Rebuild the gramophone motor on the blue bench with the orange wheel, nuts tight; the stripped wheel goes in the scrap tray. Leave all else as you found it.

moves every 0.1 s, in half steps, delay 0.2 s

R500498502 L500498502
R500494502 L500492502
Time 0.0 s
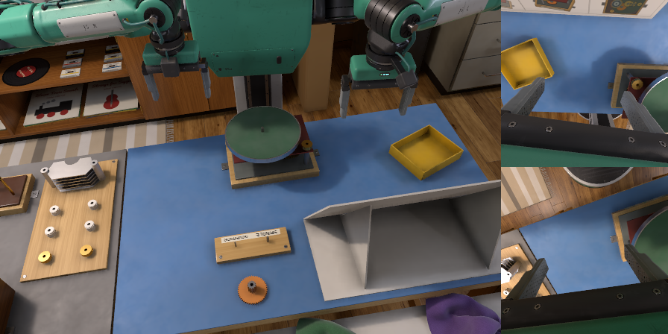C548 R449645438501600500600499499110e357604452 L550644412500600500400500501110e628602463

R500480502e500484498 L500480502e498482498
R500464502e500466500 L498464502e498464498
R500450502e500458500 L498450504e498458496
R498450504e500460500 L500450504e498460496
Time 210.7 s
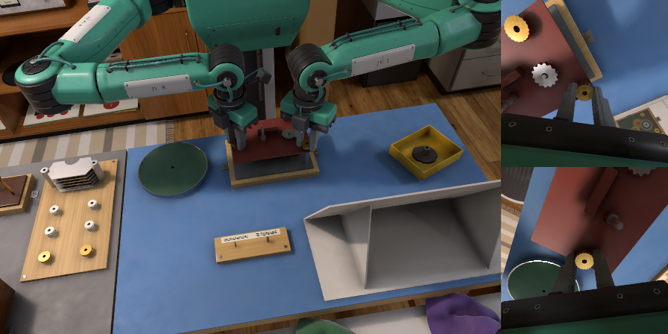C548 R478671422500600500573500432030e385620423 L518671417501600500579499439022e606613447

R500498502502380500500 L500498504500404500500
R500498500500380500500 L500500502500384500500e502500500
R500498500500380500500 L500500502500380500500
R500498502500382500500 L500498502500382500500e500494500
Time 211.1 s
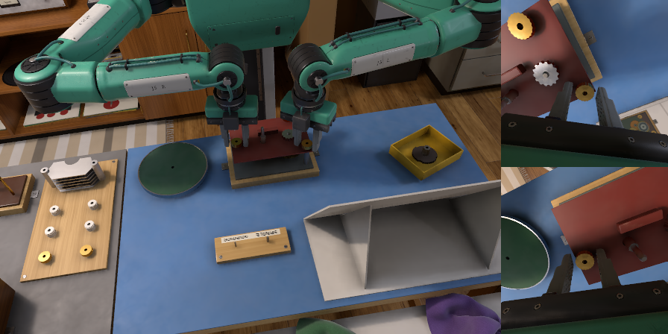C548 R478671422500600500599500515034e385619423 L517671417501600500596499471034e606613447

R500500502502380500500e504498499 L500498502500380500500
R500498502500380500500 L500496502498380500500
R500496502500380500500 L500496502498380500500
R500498502500382500500 L500498502500382500500e496498498
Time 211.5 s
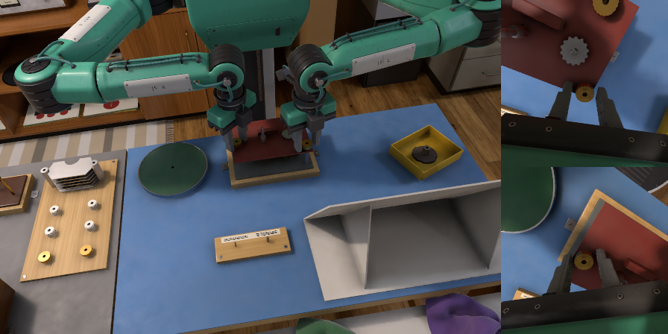C548 R478671422500600500550499587034e385619423 L518671417500600500582500557034e606613447

R500500502500382500500 L500500502500380500500
R500500502500380500500 L500500502500380500500
R500500502500380500500 L500500504500382500500e500498500
R500496500500380500500 L500498502500382500500
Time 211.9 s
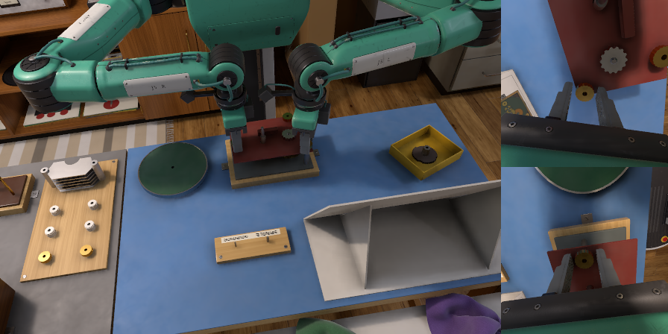C548 R478670422500600500474500597034e385618423 L518671417500600500518500598034e606612447

R500496502500382500500e500496500 L500498502500380500500
R500498502500382500500 L500498502500380500500
R500500502500380500500 L502498502500380500500
R500500502502380500500 L501500504500382500500
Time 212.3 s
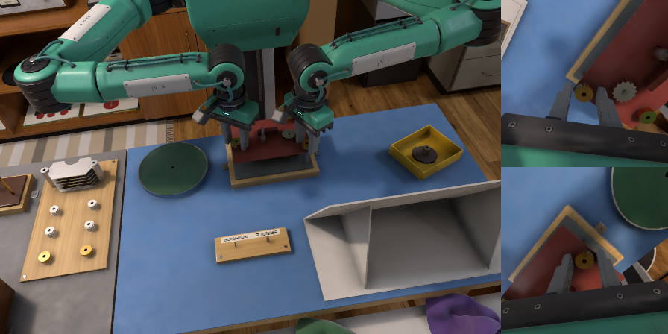C548 R478670422500600500408500540034e385619423 L517671417500600500435500576034e606611447

R500498502502390500500 L500498502500382500500e500500500
R500498502500430500500e498498500 L500498502500380500500
L500496502500388500500
L500498504500432500500
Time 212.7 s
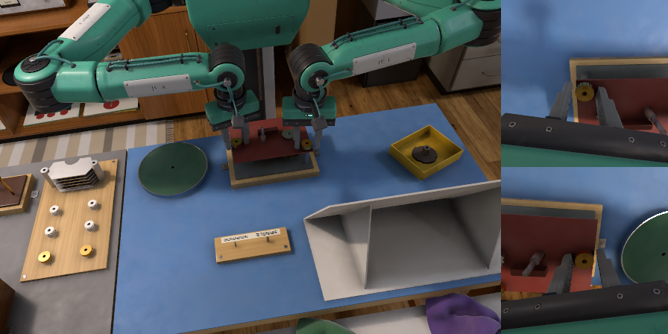C548 R478671422500600501411500455034e385619423 L518671417500600500400500496034e606612447

L500500502500476500500
hold
L500498502
hold
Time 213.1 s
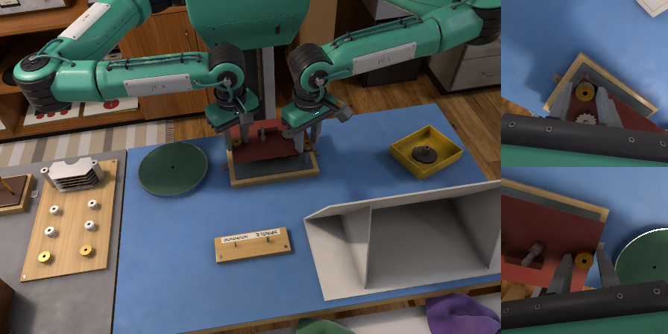C548 R478670422500600500416500446034e385618423 L518671417500600500416500446034e606611447

hold
R500498502500550500466 L500498502500550500466
R502498502500598500500e500500500 L500498502500600500500e498500500
R502500502498616500500 L498498502500618500500
R500500502498620500500 L500498502500618500500
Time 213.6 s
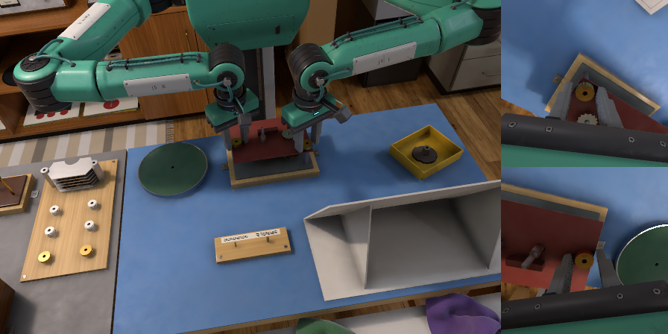C548 R478670422500600500409500459032e385618423 L518671417500600500409500459026e606612447

R500500502498620500500e500502500 L498498502500620500500e498504498
R500500502500618500500 L498498502500620500500
R500498502500620500500 L498498502500620500500e496500498
R502498502498620500500 L498498502500620500500
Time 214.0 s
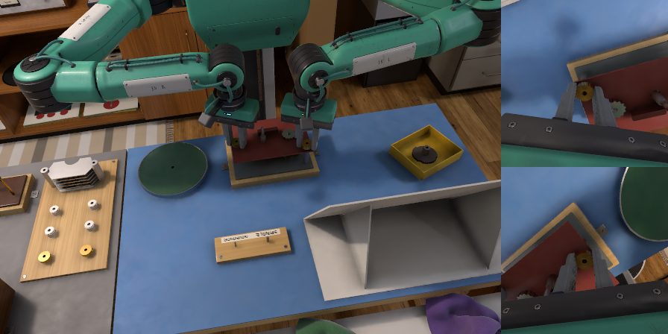C548 R478671422500600500410500544022e385618423 L518671417500600500410500544024e606612447

R502498502498620500500e504496499 L498498502500618500500
R501498504500620500500 L498498502500620500500
R500498504500618500500 L496498501500620502500e496504498
R500498504498618500500 L496498501502620502500
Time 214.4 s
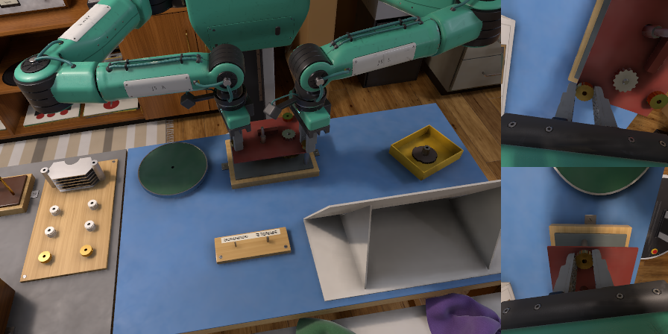C548 R478671422500600500479500598022e385619423 L518671417501600500479500598024e606612447

R500498504498620500500 L496498503502620500500
R501498504500620500500e502508498 L498498504500618500500e498500498
R501498504500620500500 L498498504502620500500
R501498504500620502500e506502497 L498498504502620500500
